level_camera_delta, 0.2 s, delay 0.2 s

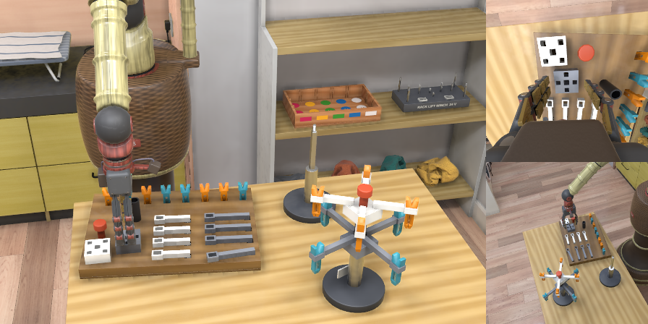R -281 971 1236, 0 100 0, -13 0 99, 78. Camera 1059, 0 54 84, 100 0 0

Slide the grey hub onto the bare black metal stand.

R501528499500500500473
